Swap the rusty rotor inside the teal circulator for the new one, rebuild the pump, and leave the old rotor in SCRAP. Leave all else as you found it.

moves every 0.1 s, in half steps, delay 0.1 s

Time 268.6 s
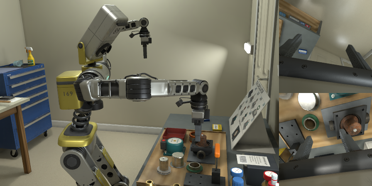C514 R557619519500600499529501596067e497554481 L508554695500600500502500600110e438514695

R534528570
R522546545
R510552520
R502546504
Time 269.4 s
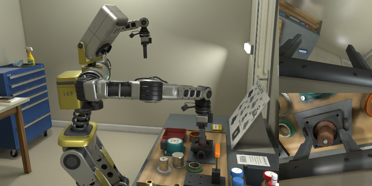C514 R565631534500600500529500596067e507560495 L508554695500600500502500600110e438514695

hold
hold
R500500500500500500460
R500500500500500500460
R500500500500500500460
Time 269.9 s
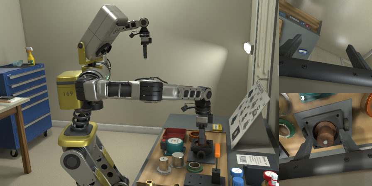C514 R565631534500600500529500596050e507561495 L508554695500600500502500600110e438514695

R500500500500500500490
R500486500500500500490
R500460500500500500490
R496438511
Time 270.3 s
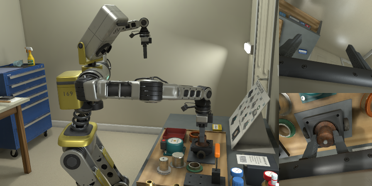C514 R565629534500600500529501596037e507560495 L509554695500600500502500600110e438514695

R485432529
R473448553
R462472572e504474518
R456490582
